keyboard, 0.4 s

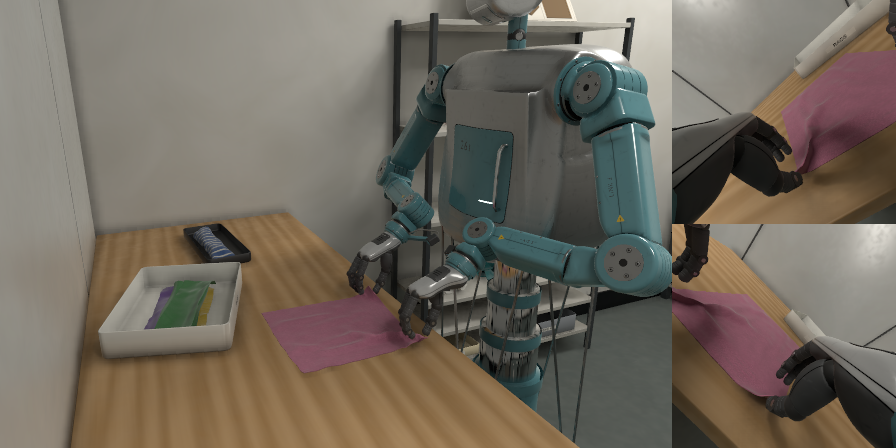R 68 499 1136, -19 98 -10, -87 -21 -45, 29, tips 15 25 124, 21 69 125, 4 69 125. L 153 498 929, -19 98 -10, 87 21 45, 29, tips 15 -25 125, 21 -69 125, 4 -68 125. Base. Camera 532, -1 29 96, 100 2 0

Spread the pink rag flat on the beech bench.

R> d8 r27 w3 i1 e1 l2 z8 thumb 1 -5 0 index 0 4 0 middle 0 5 0 L> d9 r26 w2 i1 e1 l2 z7 thumb 0 5 0 index 0 -5 0 middle 0 -5 0
